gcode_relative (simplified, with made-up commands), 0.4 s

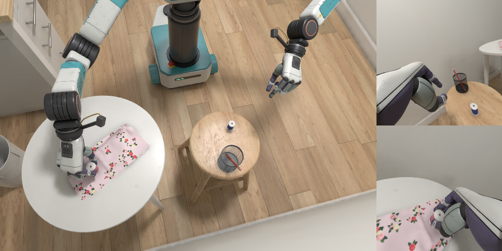R 708 -453 653, 8 16 -98, 90 -43 0, 14, tips 15 31 122, 24 62 123, 6 58 123, -8 29 64, -17 31 57. L 580 172 668, 24 -47 -85, -92 16 -35, 5, tips 15 -31 122, 16 -64 123, 7 -36 87, -8 -32 79, -18 -32 70. Camera 937 -233 1387, -38 12 -92, 23 97 3

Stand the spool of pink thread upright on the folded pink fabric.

T1 G91 G1 X-0.9 Y-0.8 Z0.0 A0.0 B0.0 C-0.1 S19.9
T1 M100 (thumb) -0.1 -4.0 0.2
T1 M100 (index) 0.3 5.1 1.3
T1 M100 (middle) 0.0 4.1 0.1
T1 M100 (ring) 0.1 -0.1 -1.8
T1 M100 (little) -0.2 0.7 -0.7
T2 G91 G1 X-0.2 Y-0.6 Z0.0 A0.0 B0.0 C-0.1 S4.6
